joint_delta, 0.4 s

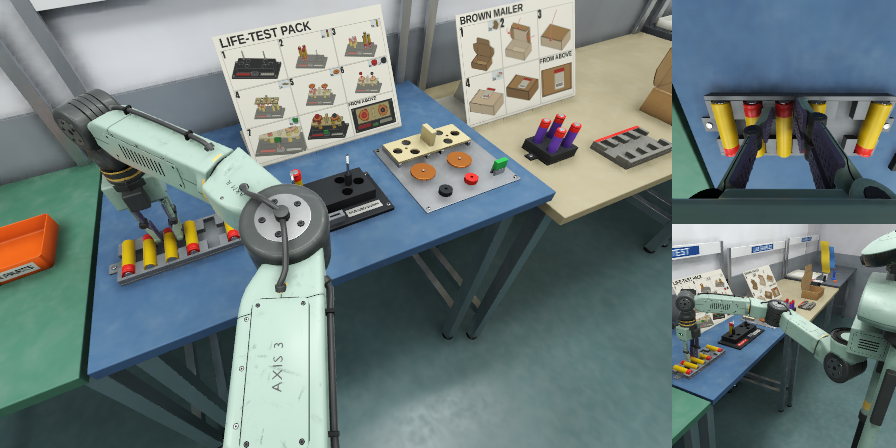R joints 30 100 -87 68 98 -97 -141, 852 49 32, 0 0 -100, -1 -100 0, 28. Torso joints 600. Base. Camera 302 -112 517, 63 -23 -74, -40 -92 -5

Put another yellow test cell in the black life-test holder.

R498499497497499499499490 B500500500
